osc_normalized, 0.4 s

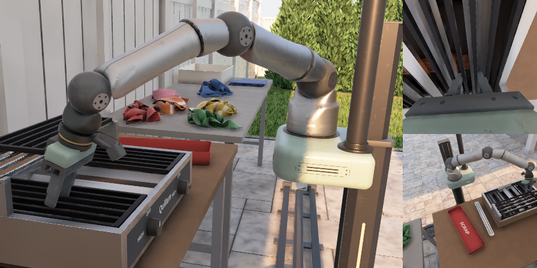R 538 568 104, 34 -1 -94, 2 100 0, 36. Camera 111 1259 441, 20 -95 -26, -98 -21 3

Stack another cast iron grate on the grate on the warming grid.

[-0.003, -0.048, 0.145, 0.000, 0.000, 0.000, 0.99]
